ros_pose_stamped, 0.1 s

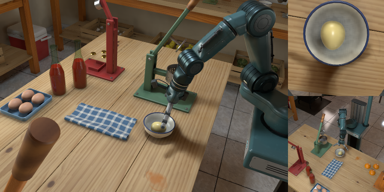R 454 90 96, 24 4 -97, 21 -98 2, 106, tips 0 -90 103, 10 90 104, -10 91 104. Camera 268 850 712, 28 -77 -58, -92 -39 8
pose: {position: {x: 0.4545, y: 0.0895, z: 0.0961}, orientation: {x: -0.986, y: -0.107, z: -0.124, w: 0.006}}
gripper: {position: 0.1059}
thumb: {thumb_x: 0.0000, thumb_y: -0.0905, thumb_z: 0.1027}
index: {index_x: 0.0097, index_y: 0.0901, index_z: 0.1044}
middle: {middle_x: -0.0097, middle_y: 0.0908, middle_z: 0.1037}

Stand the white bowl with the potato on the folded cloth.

pose: {position: {x: 0.4543, y: 0.0895, z: 0.0962}, orientation: {x: -0.986, y: -0.108, z: -0.124, w: 0.006}}
thumb: {thumb_x: 0.0000, thumb_y: -0.0937, thumb_z: 0.0993}
index: {index_x: 0.0097, index_y: 0.0936, index_z: 0.1012}
middle: {middle_x: -0.0097, middle_y: 0.0933, middle_z: 0.1013}
